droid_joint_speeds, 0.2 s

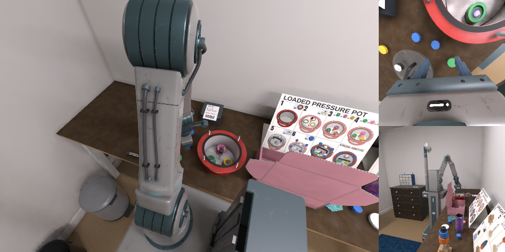R joints 84 16 8 146 -31 6 -82, 136 -339 121, 4 -21 -98, -59 78 -19, 65. Torso joints 537. Base. Head -68 50. Camera -47 55 767, 24 -58 -78, -93 -37 -1

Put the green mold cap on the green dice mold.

[-0.21, 0.61, 0.11, -0.11, 0.10, 0.21, 0.11, 0.41, 0.000, 0.000, 0.000, 0.00, 0.00, 0.00]
